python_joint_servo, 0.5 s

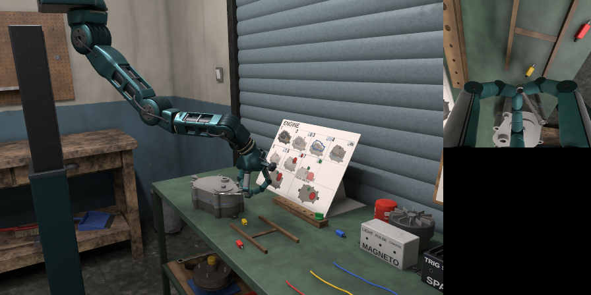R joints 52 39 49 28 -57 139, 459 -404 94, 1 5 -100, -95 32 0, 9, tips 0 -11 135, 17 10 136, -7 4 137. Torso joints 833. Base. Camera -109 -1333 520, 44 87 -24, 89 -46 -5
arm.servo_j([0.908, 0.672, 0.850, 0.483, -0.990, 2.418])
arm.gripper.move(0.009)
arm.move_thumb(0.000, -0.011, 0.135)
arm.move_index(0.017, 0.010, 0.136)
arm.move_middle(-0.007, 0.004, 0.137)
torso.move(0.833)
base.move(0.000, 0.000, 0.000)

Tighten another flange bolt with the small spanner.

arm.servo_j([0.957, 0.590, 1.007, 0.269, -0.953, 2.788])
arm.gripper.move(0.000)
arm.move_thumb(0.001, 0.000, 0.127)
arm.move_index(-0.002, -0.003, 0.119)
arm.move_middle(0.011, -0.002, 0.120)
